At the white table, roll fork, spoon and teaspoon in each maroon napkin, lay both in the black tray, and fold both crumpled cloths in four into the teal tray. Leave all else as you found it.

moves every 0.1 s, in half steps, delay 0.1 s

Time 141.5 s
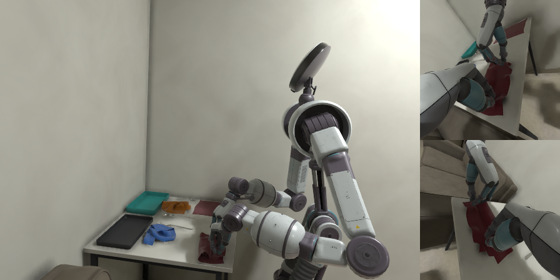C508 R523661583497600498427497432000t521550653i530567655m506566654e633639663 L520661544495600507548509413000t521450653i530433655m506434654e626611454

R505506493500470500500t500495500i500504500m500505500 L505502503499528498500t501506501i500495500m500494501
R506508495500470497500 L508504503499528498500t501503500i500498500m500497500
R506504495500470497500t500494500i500506500m500505500 L508504503499528498500t500505500i500495500m500495500
R506504495500470500500t500498500i500502500m500502500 L507504502499528498500t500501500i500499500m500499500e463490487
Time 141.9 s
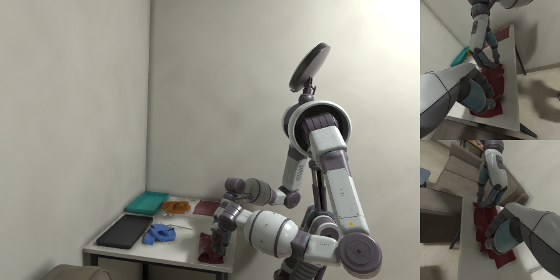C508 R524662582498600498443498418006t521545653i530571654m506571654e626637670 L521662545497600507530507405007t521455653i530429654m506429654e618606449

R505506493499470498500t500495500i500504500m500505500 L507504502499528498500t500503500i500496500m500497500
R505506496499472498500t500498500i500502500m500502500 L508504503499528498500i500498500
R505504496499472498500t500494500i500505500m500505500 L505502503499528498500t500505500i500495500m500495500
R506504495502470499500t500498500i500502500m500502500 L505504503497528497500t500502500i500499500m500499500
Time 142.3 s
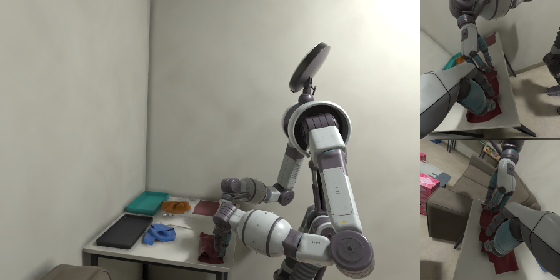C508 R526663581498600498461497408014t521541653i530575654m506575654e619635676 L523663546498600506510506401013t521459653i530425654m506425654e610605446

R505506493502472499500t500495500i500505500m500505500 L507506502497526497500t500504500i500496500m500496500
R503504495499476498500t501498500i500502500m500502500 L507504502499524498500t500501500i500499500m500499500
R503504497499480498500t501495500i500505500m500505500e480496504 L505502503499518498500t500505500i500495500m500495500
R504502499500484500500t500493500i500507500m500507500 L504500502499514498500t500507500i500493500m500493500
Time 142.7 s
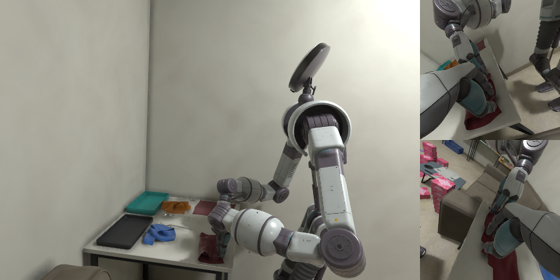C508 R527664580499600498480498402024t522536653i530580654m506580654e612634678 L524663546500600504492504400022t521463653i530421654m506421654e604604446

Rt500492500i500508500m500508500 L501500502t500510500i500490500m500490500
Ri500506500
Rm500505501 Lm500494500
Rm500505501 Lm500494500
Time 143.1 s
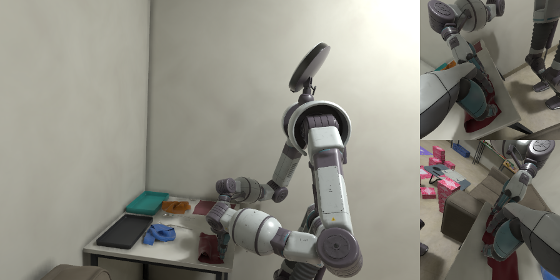C508 R527664580499600498482498402036t521529653i530587654m506584654e612633679 L524663546501600505490505401037t521471653i530413655m506416654e602604446

R499500496m500506501 Lm500494501
R499508496 L503506503m500494501
R500516494m500506501 L503514503m500494501
R502522493502498499500 L501524504m500494501
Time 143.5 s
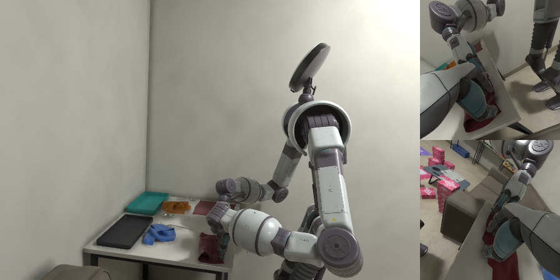C508 R527666580499600498482497402037t521529653i530587654m506586654e612633679 L524665546501600505490505401038t521472653i530412655m506414654e603604446

R500524494m500506500 L501526504m499494501
R500516494m500506500 L501518504m499493501
hold
Rt500499501
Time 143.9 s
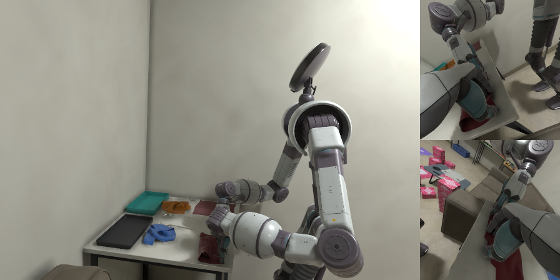C508 R527668580500600498482498402037t521529652i530587654m505587654e612633679 L524667546501600505490505401039t520471653i530412655m506413655e603605447

Rm501507501
Lt501501501m500493500
hold
Rt500500501i500499500m500503500 Lt501500501i500501500m500498500
Rt500502500m500500499 Lt501498500i500502500m500501500
R501508492t501506499i500496499m500498499 Lt501494499i500504500m500503500
R499508493t501507499i500496500m500498500 L500508506t501499500i500501500m500499500
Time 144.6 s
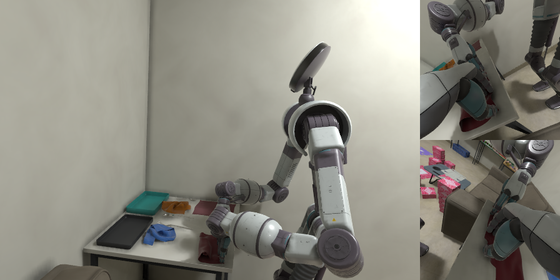C508 R527668580500600499482499402036t521529653i530586654m506584653e612634678 L524667546500600505490505401036t520471653i530414655m506416654e603605447

Rt501509498i500496499 Lt501498500i500501500m500499500
Rt501512498i500495499m500498500 L498508504500500500500
Rt501511498i500494499m500498500 Li500502500m500500501
L501508504t500498500i500501500
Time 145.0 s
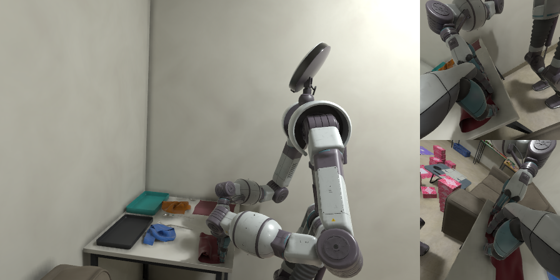C508 R527668580500600498482498402023t521537652i530581653m506581653e612634678 L524667546500600504489504401034t521470653i530415655m506417654e603605447

R499506496i500497500m500499500 Lt500493499i500504499m500501500
Rt500501500i500499500m500499500 Lt501487498i500507499m500503499
Rt500498501i500501501 Lt501486497i500507498m500503498
L500508503t501488498i500506499m500503499
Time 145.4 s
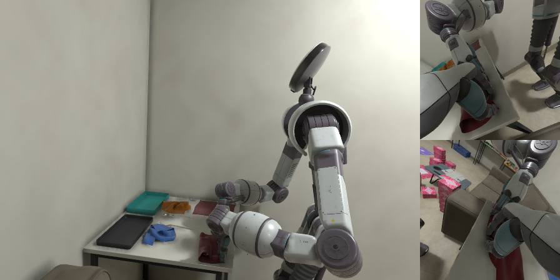C508 R527669579500600498482498402015t522542651i530577653m506579653e612634678 L524668546500600504489504401024t521464652i530420654m506419654e603605447

Rt500497501i500502501m500501501 Lm500503500
Lt500498500
Rm500500501 Lt500499500i500501500
R500506500 L501506502m500501500
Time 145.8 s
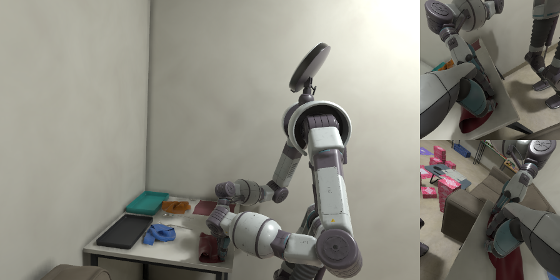C508 R527668579500600498483498402016t522541651i530578654m506578654e612634678 L524668547500600504489504401012t522456651i530425653m506423653e603605447

Rt499499501i500501500 Li500501500m500502500
R500508500t500504500i500497500m500498500 Lt500498500i500502500
Rt500507499i500495499m500497499 L500506503
hold
Lt500500501
Rt500501500i500500501m500499500 L501506502t499502501i500499501
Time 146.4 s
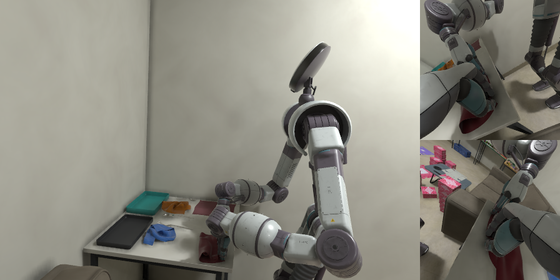C508 R527669579500600499483499402008t522546651i530573653m506575653e611634678 L524668547500600504489504401010t522455651i530427653m506425653e603605448

R500506497t500498501i500502501m500500501 Lt499503501i500498501
Ri500502501 Lt499502501i500499501
Rt500500501i500501500m500499500 Lt500501500m499501500
Rt500502500i500499500 Lt500499500i500502500
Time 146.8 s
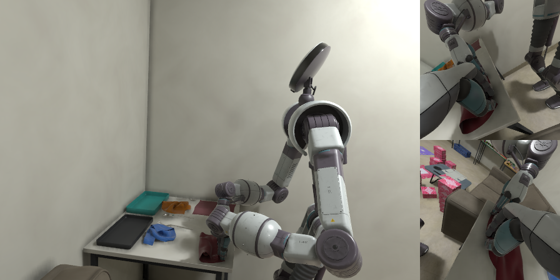C508 R527668579500600498483498402008t522546652i530574653m506575654e611634678 L524668547500600504489504401010t522456652i530426654m506425653e603605448

R498508501t500505499i500496499m500498499 Lt500494499i500505499m500503500
Rt501507498i500495499m500497499 L498506501t501491498i500507498m500504499
R497506500t501510497i500494498m500496499 Lt501488497i500508498m500505499
Lm500504499
Lt500496499
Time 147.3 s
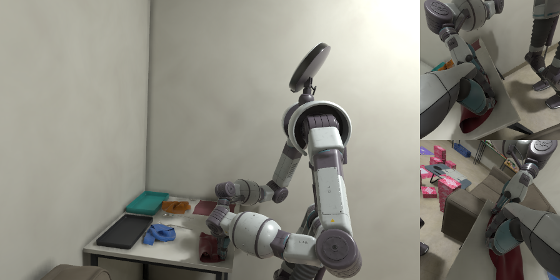C508 R526669579500600498483498402000t523553650i530568652m506571652e611634678 L524668547500600504489504401000t523447650i530433652m506430653e603606448

Rt500502500i500498500 L500502500t500499500i500501500
Rt500502499m500499500 Lt500500501
Rt500505499i500496499m500498500 Lm500501500
Rt500506498i499495499m500497500 Lt500498499i499503499m500502500
R498504501 L497502500t501494498i499506498m500503500
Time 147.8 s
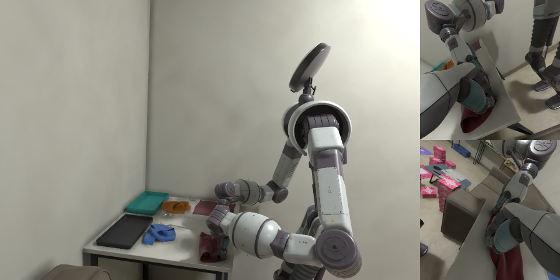C508 R526669579500600498483498402000t522554650i530568652m506569653e611634678 L524668547500600504489504401000t522447651i530432653m506432653e603606448

Rt501506498i499494498m500497499 Lt501493498i499507498
Rt501507498i500494498 Lt501493498m500503499
R498504501 Lt501492497i500507498m500503499
Rm501498500 Lt501491497m500503499
Li500508497
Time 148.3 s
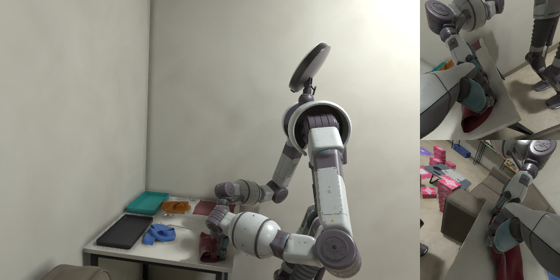C508 R526669579500600498483498402000t522555650i530567653m506568653e611634678 L524668547500600504489504401000t522446650i530433653m506434653e602606448

R498504501i500493498 Lm501503499
Rt501508497m500497499
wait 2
Rm500497499
R500500503 L500500500
R500494503 L498494501
R498490501i499493497m500497499 L497488500m500504499
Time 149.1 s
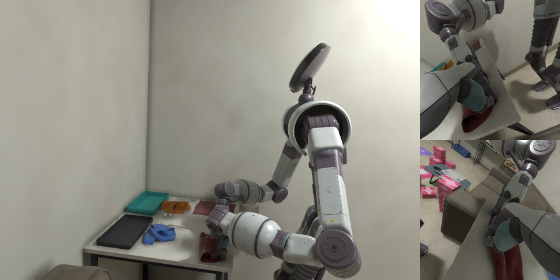C508 R526668579500600498483498402000t522554650i530567653m506567653e611634678 L524668547500600504489504401000t522446651i530434653m506433653e602606448

R497486500 L497484500e500500500
R499484498 L499484498
R497482500 L498482501
R496480501t502509497 L496480501i500508497
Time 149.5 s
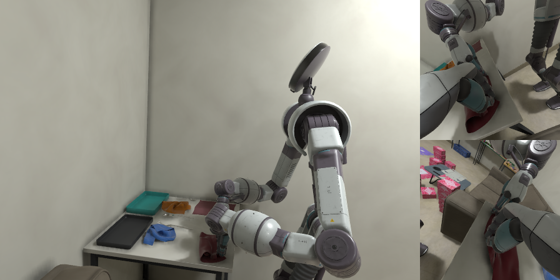C508 R525665579499600498483498402000t521554650i530567653m506567653e610633678 L523664547500600504490504401000t522446651i530434653m506434653e602605447

R496480501 L494480502
R497484500 L496484501t502490496
L499492498
R500498500
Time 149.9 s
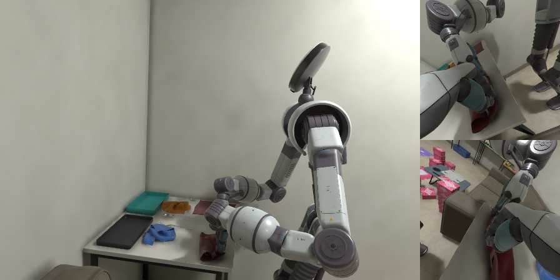C508 R525662579500600498483498402000t521554650i530567653m506567653e608633678 L522661547500600504490504401000t522446651i530434653m506434653e601604447

hold
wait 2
R497496503 L497496500
R494490505 L493492498
R489484509 L490488495
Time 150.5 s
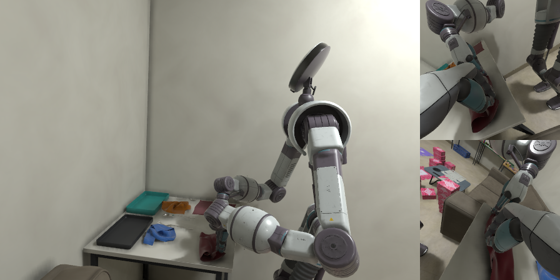C508 R524661579500600498483498402000t521554650i530567653m506567653e607633678 L522660547500600504490504401000t522446651i530434653m506434653e600604447

R488482510 L490488495
R488480510 L489486496
R488482510 L486486496
R486484512 L485486497
